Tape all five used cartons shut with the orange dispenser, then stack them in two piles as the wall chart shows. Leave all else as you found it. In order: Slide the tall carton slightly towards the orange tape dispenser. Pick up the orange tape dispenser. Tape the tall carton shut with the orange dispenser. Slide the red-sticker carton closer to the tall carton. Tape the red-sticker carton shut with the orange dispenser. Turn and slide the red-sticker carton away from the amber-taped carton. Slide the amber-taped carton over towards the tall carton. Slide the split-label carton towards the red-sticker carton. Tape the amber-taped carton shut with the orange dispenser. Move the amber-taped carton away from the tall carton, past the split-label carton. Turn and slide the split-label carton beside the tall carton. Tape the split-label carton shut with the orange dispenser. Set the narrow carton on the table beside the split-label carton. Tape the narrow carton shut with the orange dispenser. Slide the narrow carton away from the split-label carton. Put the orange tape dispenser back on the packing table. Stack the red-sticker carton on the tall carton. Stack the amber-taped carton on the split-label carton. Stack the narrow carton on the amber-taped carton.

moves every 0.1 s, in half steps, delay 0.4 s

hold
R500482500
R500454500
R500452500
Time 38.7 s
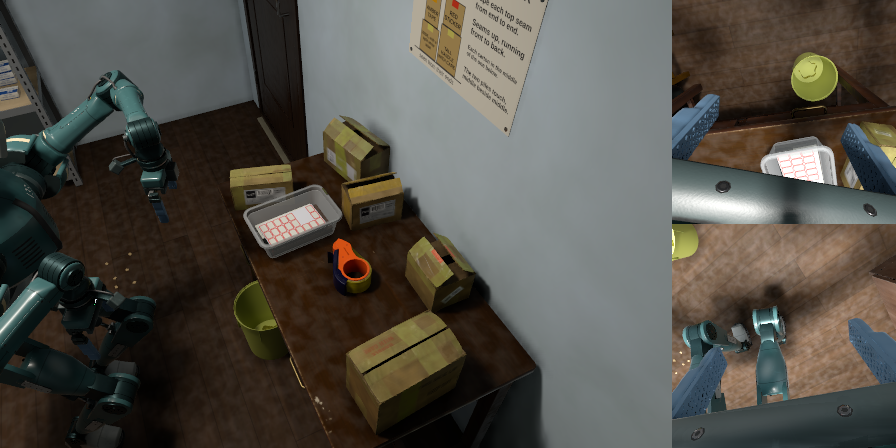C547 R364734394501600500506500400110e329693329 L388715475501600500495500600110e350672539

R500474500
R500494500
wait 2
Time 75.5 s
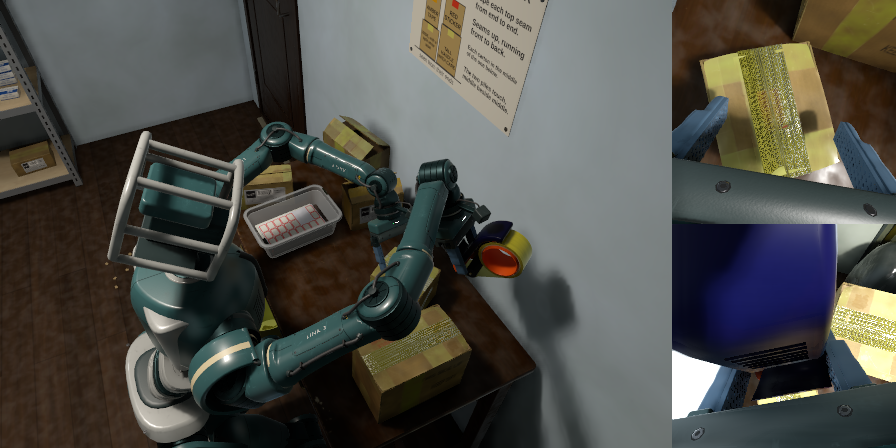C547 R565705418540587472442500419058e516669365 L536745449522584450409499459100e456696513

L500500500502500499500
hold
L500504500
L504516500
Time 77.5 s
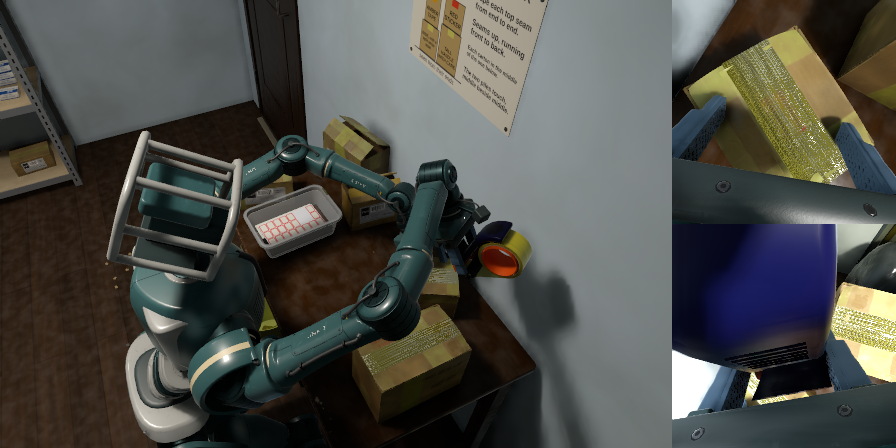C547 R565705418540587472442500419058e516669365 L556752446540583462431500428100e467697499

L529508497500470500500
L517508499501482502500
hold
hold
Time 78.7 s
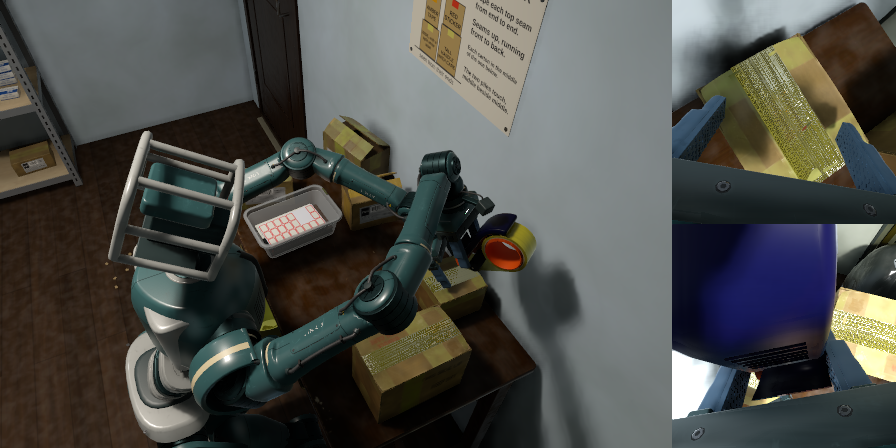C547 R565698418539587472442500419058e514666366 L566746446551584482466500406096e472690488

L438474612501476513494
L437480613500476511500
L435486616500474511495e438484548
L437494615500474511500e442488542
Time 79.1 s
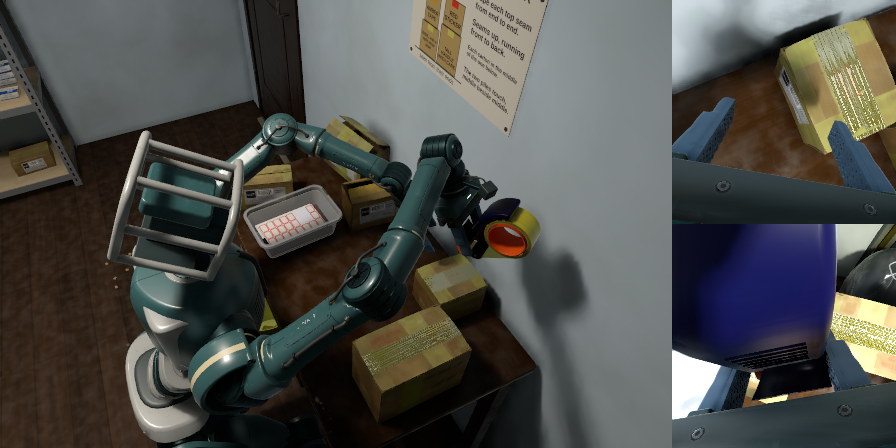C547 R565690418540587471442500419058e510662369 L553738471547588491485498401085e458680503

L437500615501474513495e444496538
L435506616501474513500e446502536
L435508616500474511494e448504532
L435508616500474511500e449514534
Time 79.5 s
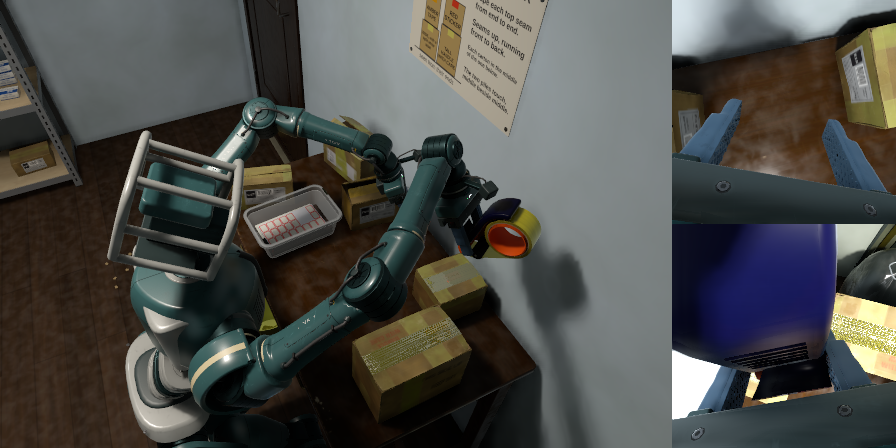C547 R565690418540587471442500419058e510662369 L542735492542591498501498400074e448677512

L441508607500476511500e457526533
L461508568501484508500e474522522
L485504526
R499500498
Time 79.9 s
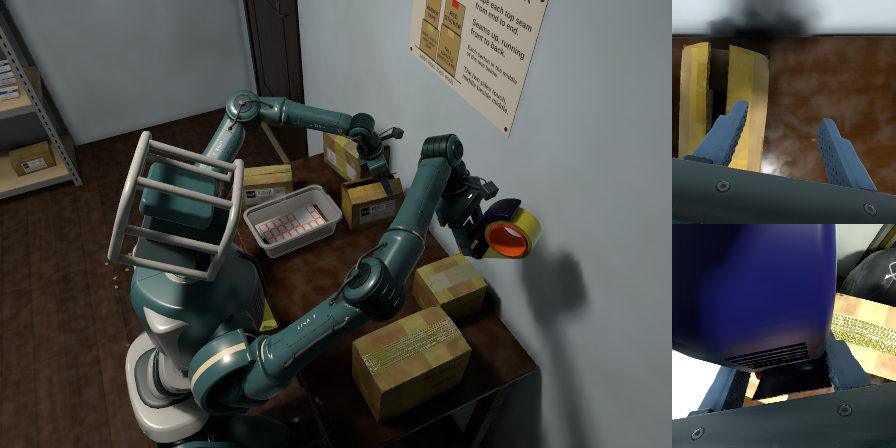C547 R565690418540587471442500419058e510662369 L528736516534594505520498402063e436677520

hold
hold
hold
hold
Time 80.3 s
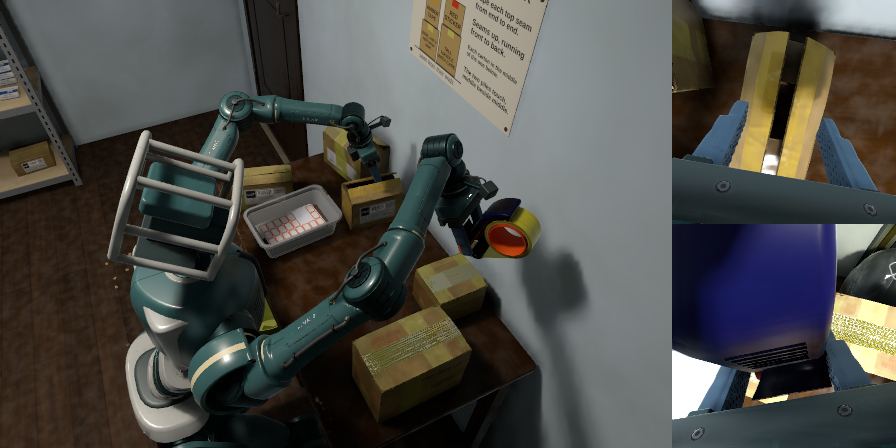C547 R565690418540587471442500419058e510662369 L522737528529595509529500404063e430681524

R500498500 L499500498
L498500496
R499498498
hold
R500498500
hold
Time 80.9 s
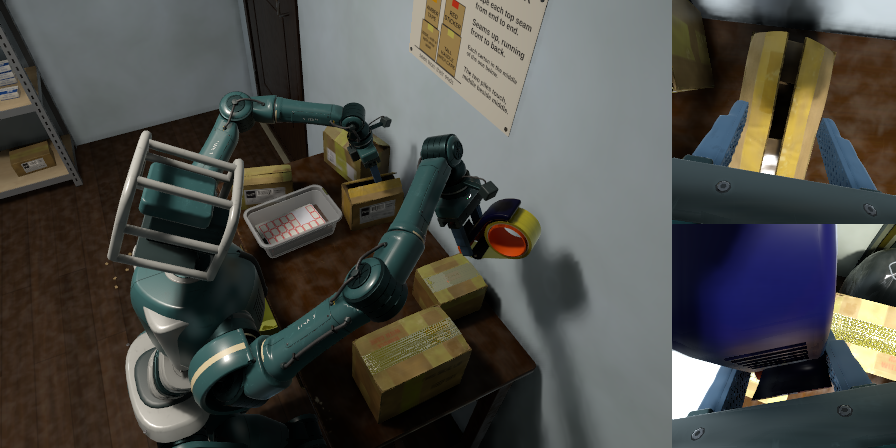C547 R565690418540587471442500419058e511662369 L521737528529595509529500404063e430681524

L500512500
L498532501
L496550502
L498556501
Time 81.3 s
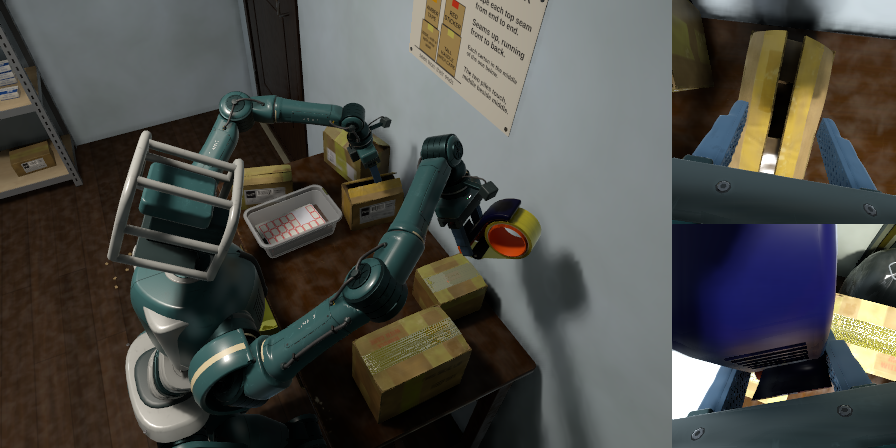C547 R565690418540587471442500419058e510662369 L521737528529595509529500404063e430681524

L498550501
L498542501
L503528492
L510514478
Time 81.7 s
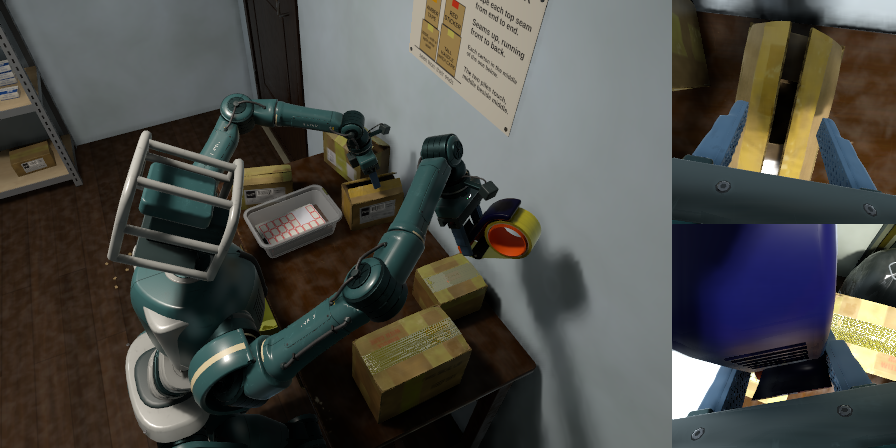C547 R565690418540587471442500419058e510662369 L521744528529595509529500404063e430683525

L520510455500498500500
L526510433e535486479
L523510421498496501500e537482474
L517510417
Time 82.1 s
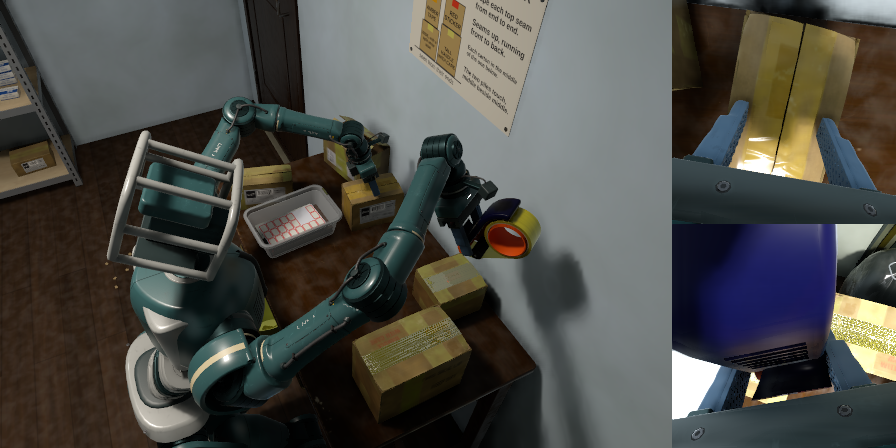C547 R565690418540587472442500419058e510662369 L521751527530595509529500404063e431686526

L508510414499496503500
L499510414
L491510411498496501500
L485510413
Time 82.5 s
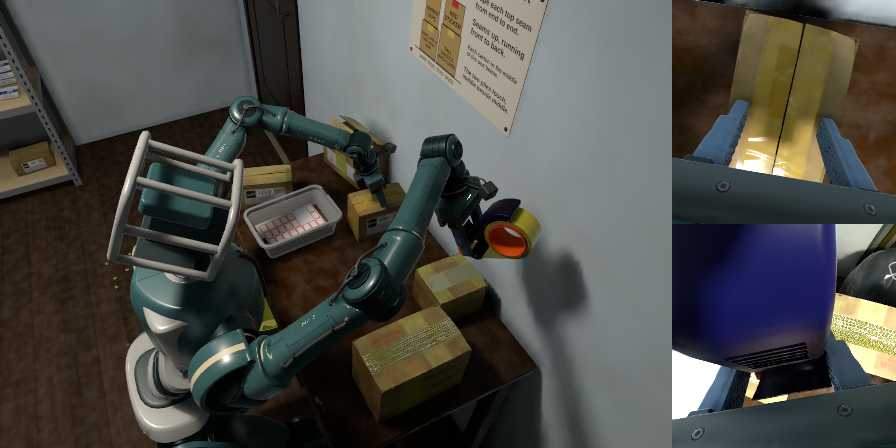C547 R565690418540587471442500419058e510662369 L526751514530595510531500405063e437683522

L483510412499498503500
L483510412499496503500
L485510411
L483510412498496501500e530476462
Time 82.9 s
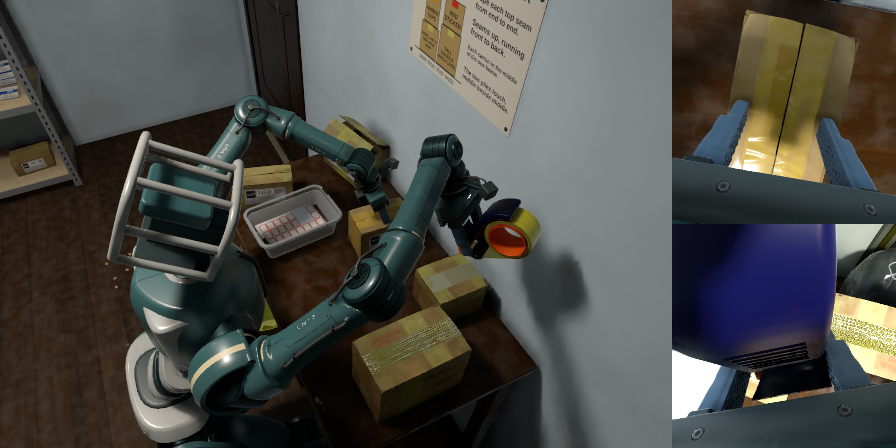C547 R565690418540587471442500419058e510662369 L526751497530595511534500406063e441679518

L483508412e531476459
L483508412499496503500
L483508412
L482508410499498503500
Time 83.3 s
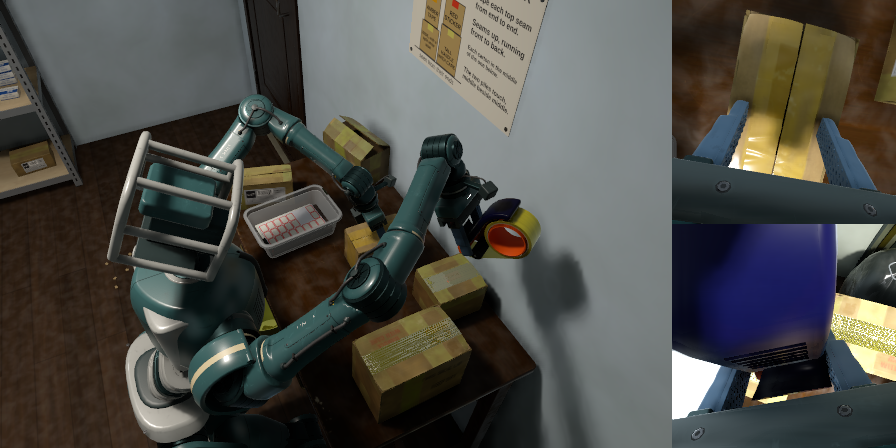C547 R565690418540587471442500419058e510662369 L522751478530595512537500407063e447674510

L483508412500496500500
L483508412
L484508420499498503500
L487508438499498503500
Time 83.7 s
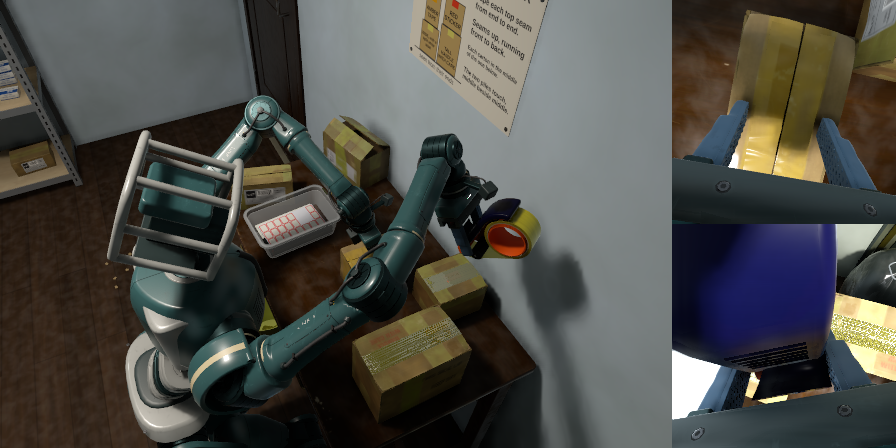C547 R565690418540587471442500419058e511662369 L519751462529595512538500408063e452671504

L492508460
L494508481
L497508493
hold
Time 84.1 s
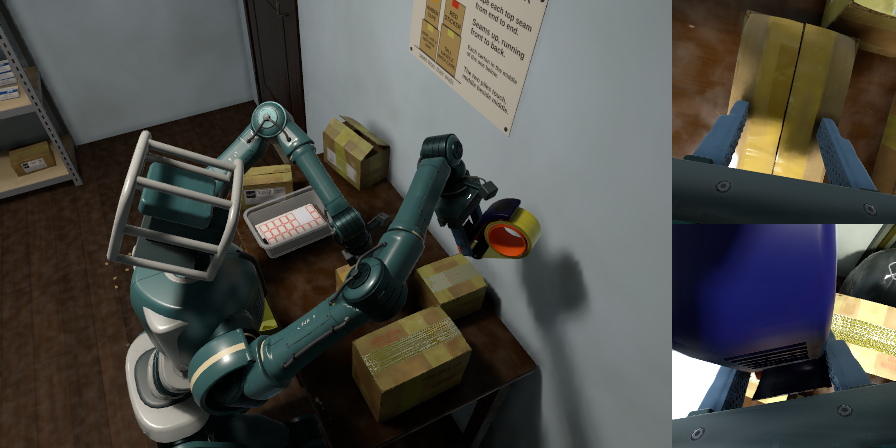C547 R565690418540587471442500419058e510662369 L516751445529595513541500409063e459668492

hold
L498480496
L497452499
L501430517500498500500
L497430540499498498505
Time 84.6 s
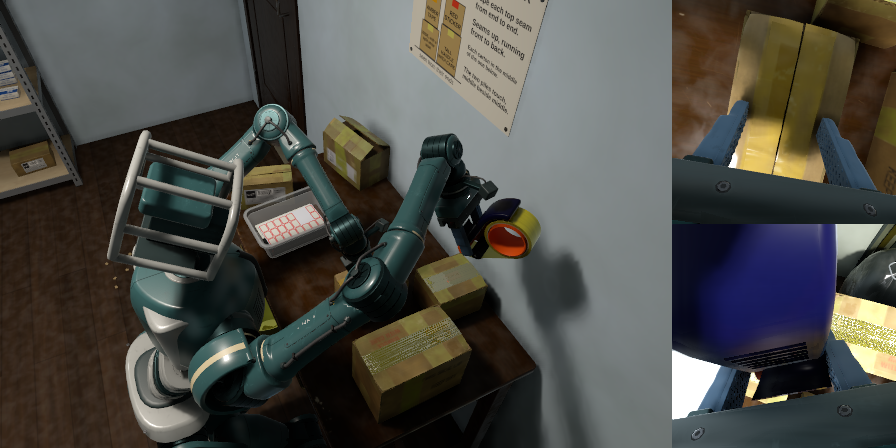C547 R565690418540587471442500419058e511662369 L516751443529595513541500409063e459667490

L494454578501496497500e446482548
L491480610504496494505
L489494626504494494500
L488498628504494494504
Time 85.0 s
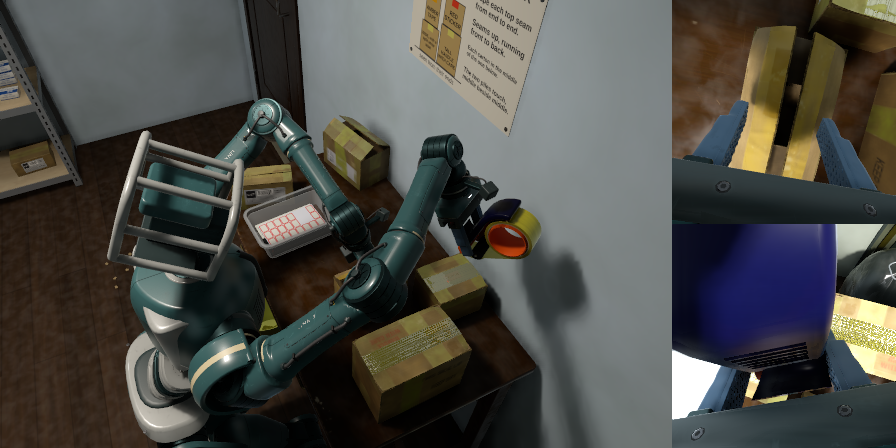C547 R565690418540587472442500419058e510662369 L515739446529595513542500409066e454664494

L489496626504494494500
L489496626504494494503
L488496628504494494500e433522552
L490496628504494494504e437526546
